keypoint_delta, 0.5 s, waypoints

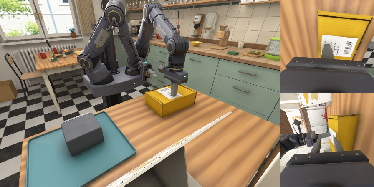R 72 297 679, 49 22 -84, -11 98 19, 41. L 160 329 583, 2 100 -3, -50 4 86, 0. Base. Camera 419, -1 49 87, 100 2 0

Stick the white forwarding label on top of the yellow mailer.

R436406458497567503475567540 L480504532497499504502499496 B500500500
